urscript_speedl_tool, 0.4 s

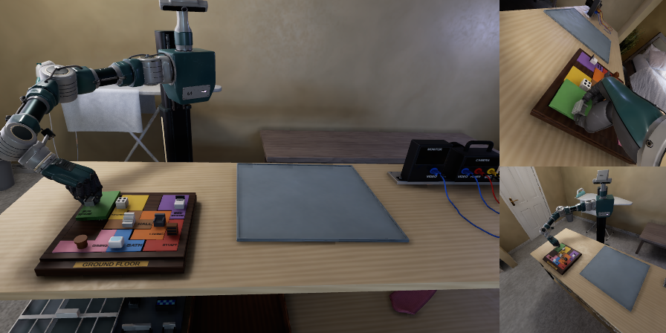R -427 469 687, 10 99 7, 99 -11 7, 10, tips 15 30 124, 15 66 125, 7 45 63, -10 43 56, -22 42 51. Base. Camera 531, 2 45 89, 100 -4 0

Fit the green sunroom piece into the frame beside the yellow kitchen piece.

speedl(in_tool([0.004, 0.005, 0.017, 0.16, -0.09, 0.00]), a=5)
rq_move(255)
set_thumb([0.000, 0.000, 0.000])
set_index([0.000, 0.000, 0.000])
set_middle([0.000, 0.000, 0.000])
set_ring([0.000, 0.000, 0.000])
set_little([0.000, 0.000, 0.000])
set_base([0.000, 0.000, 0.000])
